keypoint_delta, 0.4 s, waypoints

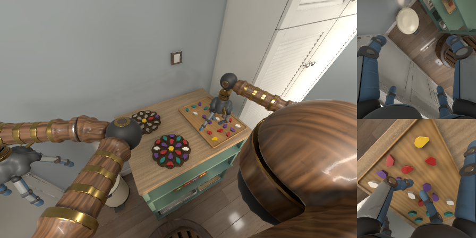R 247 647 609, -1 100 0, -62 0 79, 30, tips 0 -25 179, 145 0 159, 0 24 179, -146 0 157. L -583 590 226, 0 100 0, 85 0 53, 195, tips 0 110 179, 110 0 179, 0 -110 179, -110 0 179. Base. Head -32 46. Camera 709, 0 72 69, 100 0 0

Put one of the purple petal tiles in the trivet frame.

R564511491506500499496500502t500500500i502500499m500500500r500500500 L500500500 B500500500
